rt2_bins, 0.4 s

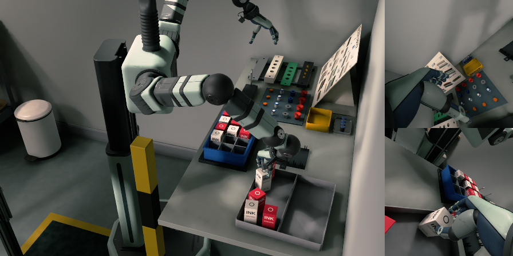R 469 -274 84, -1 0 -100, -51 86 0, 21, tips 13 16 104, 12 62 105, 6 37 58, -9 34 52. L 469 227 345, 0 0 -100, -100 0 0, 81, tips 13 10 103, 18 -89 104, 3 -89 105, -11 -90 102. Base. Camera 359 -1401 1076, -10 81 -58, 99 10 -3

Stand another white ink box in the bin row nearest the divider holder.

0 128 128 130 128 128 128 233 126 113 135 126 143 135 128 128 126 128 128 126 128 128 128 128 128 128 0 128 128 128 128 128 128 128 128 128 128 128 128 128 128 128
